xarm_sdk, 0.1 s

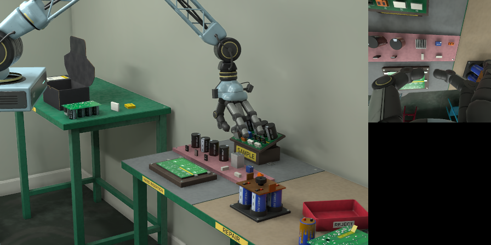R 826 -74 155, 5 -10 -99, 47 -88 11, 19, tips 0 -24 157, 30 123 158, 0 18 160, -30 123 158. Base. Camera 536 -2034 748, 6 96 -27, 100 -7 0
arm.set_servo_cartesian([826.1, -74.4, 154.8, 173.5, 0.3, 27.9])
arm.set_gripper_position(106)
arm.move_thumb(0.0, -23.9, 157.2)
arm.move_index(30.3, 122.9, 158.0)
arm.move_middle(0.0, 18.3, 159.5)
arm.move_ring(-30.3, 122.9, 158.0)
base.move(0.0, 0.0, 0.0)

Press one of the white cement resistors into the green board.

arm.set_servo_cartesian([826.0, -74.3, 155.4, 173.4, 0.3, 27.9])
arm.move_thumb(0.0, -22.6, 157.4)
arm.move_index(30.3, 123.9, 156.7)
arm.move_middle(0.0, 19.4, 160.0)
arm.move_ring(-30.3, 123.8, 156.7)
base.move(0.1, 0.0, 0.0)
